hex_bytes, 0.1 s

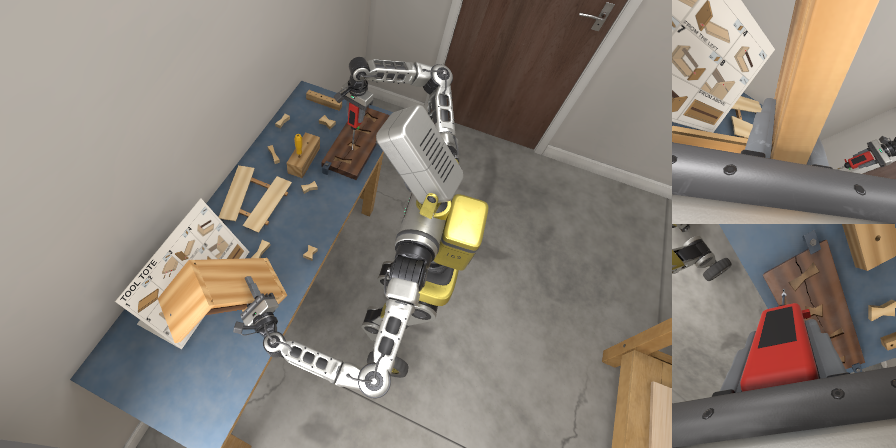R 102 1141 1176, 0 100 0, -78 0 63, 42. L -237 1194 522, -48 -2 88, 62 -72 32, 18. Base. Camera 1473, 2 85 52, 100 -3 0

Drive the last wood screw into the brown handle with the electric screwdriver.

800800800800800800B667B788F8667B57C66E0FFF800800800
